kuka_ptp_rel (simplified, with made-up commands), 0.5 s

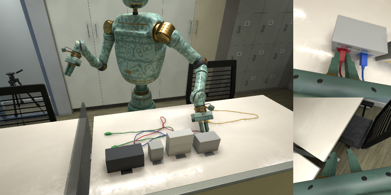R joints 15 14 -3 132 56 -126 57, 464 -264 273, 64 0 -77, 0 -100 0, 27. L joints -38 37 25 96 25 -44 65, 230 637 48, 42 49 -77, 77 -64 0, 14. Torso joints 395. Base. Camera 1019 817 685, -70 -53 -48, -60 80 0

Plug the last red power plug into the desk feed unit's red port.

R: PTP_REL {A1 -0.45, A2 0.32, A3 0.62, A4 0.38, A5 0.44, A6 0.30, A7 -0.26}
L: PTP_REL {A1 -2.01, A2 -0.24, A3 0.55, A4 2.54, A5 2.16, A6 -2.19, A7 0.44}
L: GRIP(0.0)
SET_base({forward 0.4, left 0.5, turn_left -0.05})
